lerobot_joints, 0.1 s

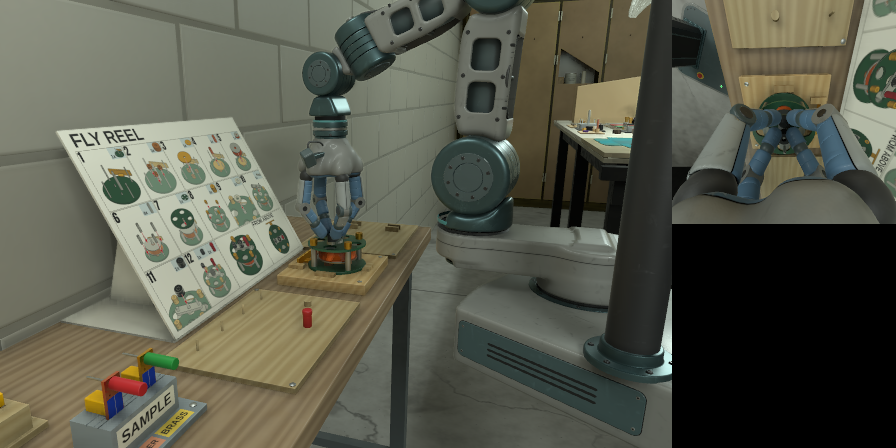R joints -28 5 -11 132 0 59 38, 435 175 92, 0 0 -100, 97 -26 0, 17, tips 0 -18 158, 18 0 158, 0 17 158, -18 0 158. Torso joints 583. Base. Camera -233 713 317, 75 -62 -25, -64 -77 -1
{"j1.pos": -28.2, "j2.pos": 5.1, "j3.pos": -11.0, "j4.pos": 132.2, "j5.pos": 0.4, "j6.pos": 59.0, "j7.pos": 37.8, "grip.pos": 10, "thumb_x.pos": 0.0, "thumb_y.pos": -18.3, "thumb_z.pos": 157.8, "index_x.pos": 18.2, "index_y.pos": 0.0, "index_z.pos": 158.0, "middle_x.pos": 0.0, "middle_y.pos": 17.5, "middle_z.pos": 158.0, "ring_x.pos": -17.9, "ring_y.pos": 0.0, "ring_z.pos": 158.2, "t1.pos": 582.8, "forward.pos": 0.0, "left.pos": 0.0, "turn_left.pos": 0.0}

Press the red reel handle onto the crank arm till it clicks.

{"j1.pos": -28.2, "j2.pos": 5.1, "j3.pos": -11.1, "j4.pos": 132.2, "j5.pos": 0.4, "j6.pos": 58.9, "j7.pos": 37.8, "grip.pos": 14, "thumb_x.pos": 0.0, "thumb_y.pos": -20.9, "thumb_z.pos": 158.0, "index_x.pos": 21.3, "index_y.pos": 0.0, "index_z.pos": 157.9, "middle_x.pos": 0.0, "middle_y.pos": 20.7, "middle_z.pos": 158.0, "ring_x.pos": -21.3, "ring_y.pos": 0.0, "ring_z.pos": 158.2, "t1.pos": 582.8, "forward.pos": 0.0, "left.pos": 0.0, "turn_left.pos": 0.0}
